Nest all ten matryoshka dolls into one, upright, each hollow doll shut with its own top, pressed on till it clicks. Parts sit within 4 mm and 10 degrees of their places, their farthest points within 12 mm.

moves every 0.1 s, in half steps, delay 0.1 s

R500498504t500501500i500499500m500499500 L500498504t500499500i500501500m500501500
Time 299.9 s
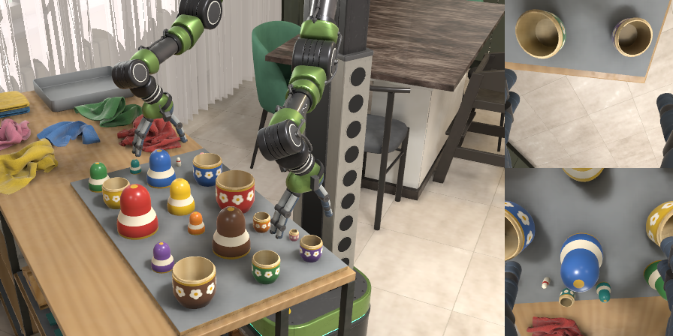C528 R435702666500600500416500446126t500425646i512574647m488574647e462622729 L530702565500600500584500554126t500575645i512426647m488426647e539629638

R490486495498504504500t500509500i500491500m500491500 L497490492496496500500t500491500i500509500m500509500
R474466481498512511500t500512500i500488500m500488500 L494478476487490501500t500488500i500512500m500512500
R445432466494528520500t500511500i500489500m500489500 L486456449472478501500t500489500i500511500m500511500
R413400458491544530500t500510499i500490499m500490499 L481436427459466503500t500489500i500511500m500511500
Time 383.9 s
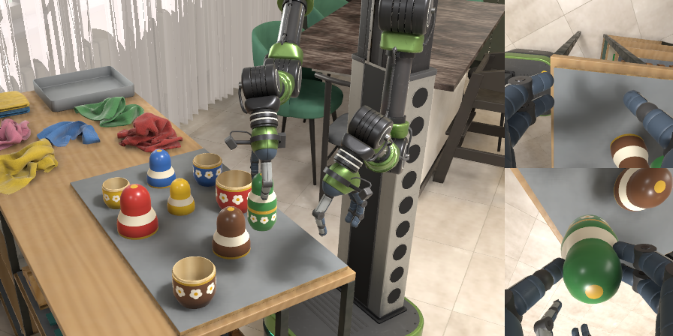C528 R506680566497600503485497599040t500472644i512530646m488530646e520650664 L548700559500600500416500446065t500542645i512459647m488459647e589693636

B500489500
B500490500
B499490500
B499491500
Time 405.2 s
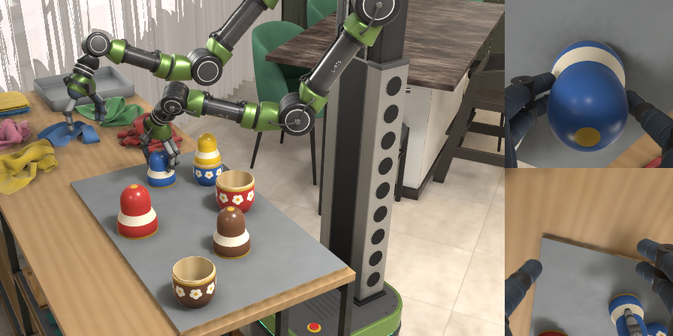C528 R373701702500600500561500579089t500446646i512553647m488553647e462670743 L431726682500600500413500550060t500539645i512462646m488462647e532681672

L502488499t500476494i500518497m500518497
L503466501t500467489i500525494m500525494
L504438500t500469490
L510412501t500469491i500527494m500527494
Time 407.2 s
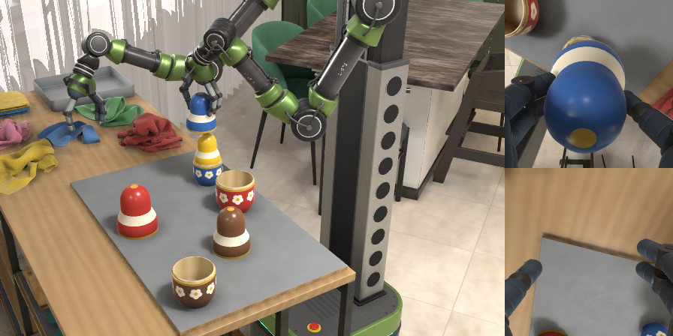C528 R373701702500600500561500579089t500446646i512553647m488553647e462670743 L464680682499600500415499552056t500535644i512462646m488463647e541685672

hold
hold
hold
hold
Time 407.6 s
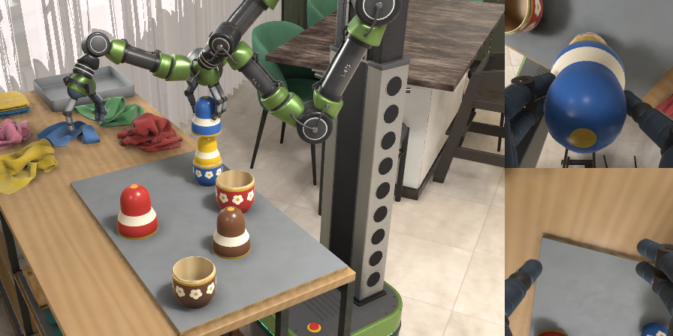C528 R373701702500600500561500579089t500446646i512553647m488553647e462670743 L466683682499600500415500552056t500535644i512462646m488463647e545687672

L503516501498500497500
L501536502
L501560502498500497500
L501574502
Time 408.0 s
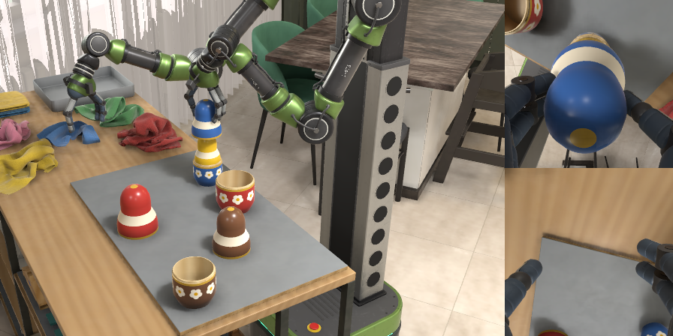C528 R373701702500600500561500579089t500446646i512553647m488553647e462670743 L466687682501600499415501552056t500535644i512462646m488463647e545687672

L502584499
L503584498
L503574498
L504558500
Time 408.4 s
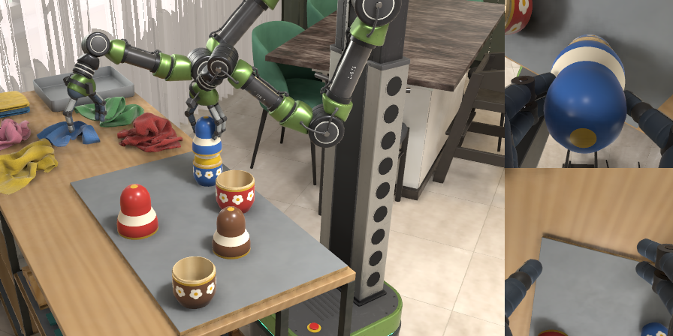C528 R373701702500600500561500579089t500446646i512553647m488553647e462670743 L466701682502600499415502552056t500535644i512462646m488463647e553690672

L503542501
L503532501
L503526501
L502526499
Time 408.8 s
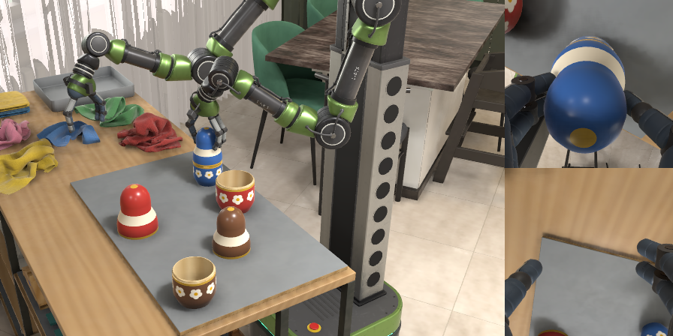C528 R373701702500600500561500579089t500446646i512553647m488553647e462670743 L466708682502600499415502552056t500535644i512462646m488463647e557691672

L503532498
L503538498t500469490i500527494m500526494
L503538498
L503536498
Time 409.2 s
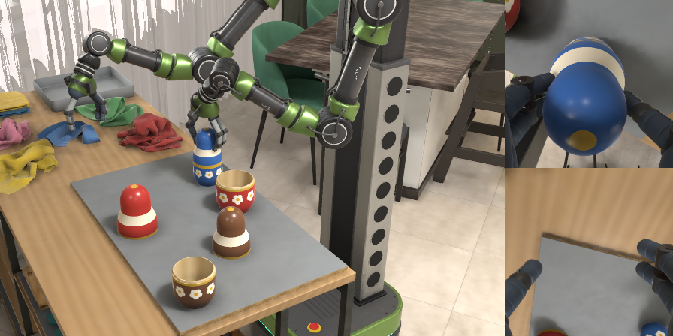C528 R374700702500600500561500579089t500446646i512553647m488553647e462670743 L466709683500600499415501552056t500535644i512462646m488462646e558691672

L505522497
L505502497
L506478494
L505450490502498499500
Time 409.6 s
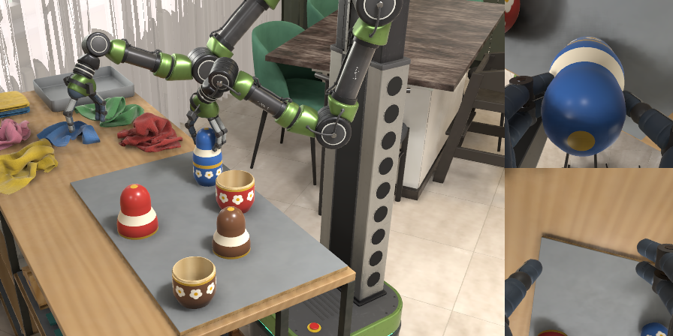C528 R373701702500600500561500579089t500446646i512553647m488553647e462670743 L466709683502600499415502552056t500534644i512461646m488462646e557691672

L505418475500494500500
L506398461501490502500
L506398439500486500500
L504408419500480500500
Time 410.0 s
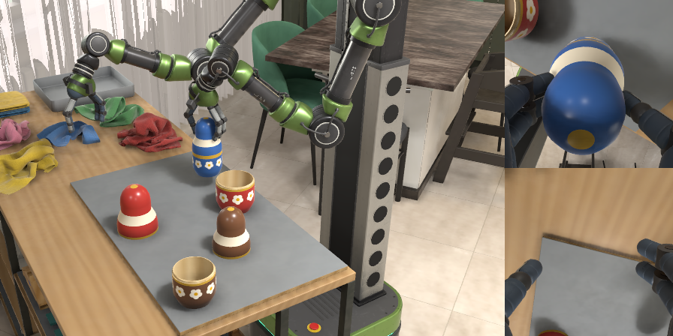C528 R373701702500600500561500579089t500446646i512553647m488553647e462670743 L466696678502600499413502549056t500534644i512461646m488461646e553690671

L503424398500474500500
L502440382500470500500
R502498499 L503456372500468500500
L505466368498468501500
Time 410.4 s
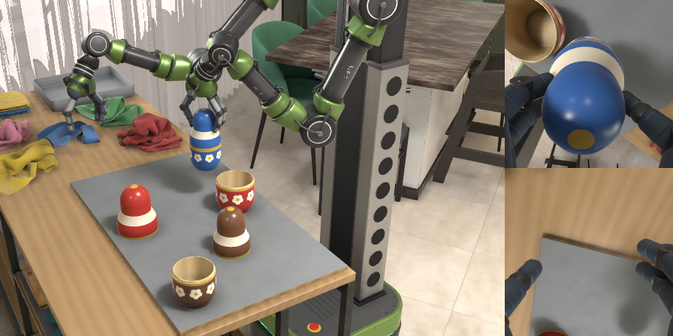C528 R373701702500600500561500579089t500446646i512553647m488553647e462670743 L466685664502600500407502538056t500534644i512461646m488461646e545687666

L504478366497468499500
L504486366497468499500
L503492365500468500500
L505496364500470500500
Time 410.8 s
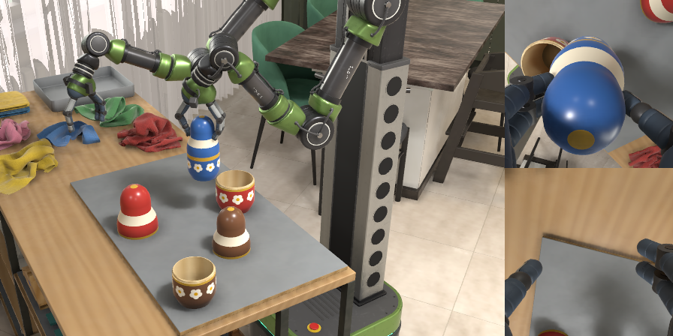C528 R373701702500600500561500579089t500446646i512553647m488553647e462670743 L466681638502600500401502517056t500534644i512461646m488461646e542684658

L505498364498470501500
L506498365497472499500
L504498366498472501500
L504498366498474501500
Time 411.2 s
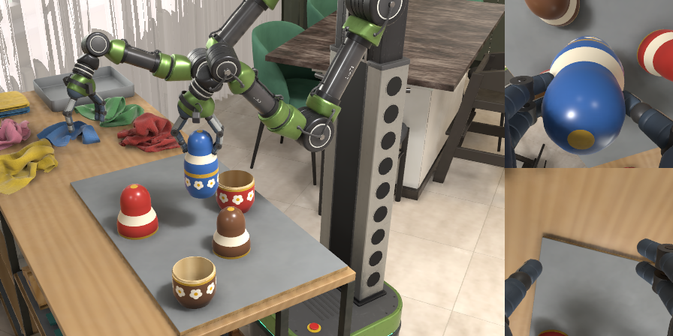C528 R373701702500600500561500579089t500446646i512553647m488553647e462670743 L466681615502600500400502500056t500534644i512461646m488461646e540682649

L503498365498474501500
L503498365498476501500
L503498365500476500500
L504498366500478500500
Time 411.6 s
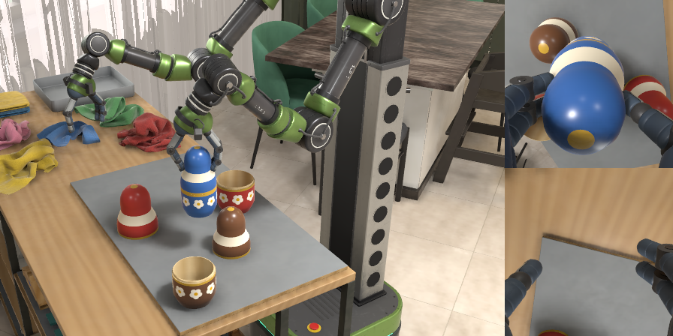C528 R373701702500600500561500579089t500446646i512553647m488553647e462670743 L466681592502600501401502485056t500534644i512461646m488461646e538677638

L504498366498478501500
L504498366497480499500
L504498366497480499500
L503498369498482501500
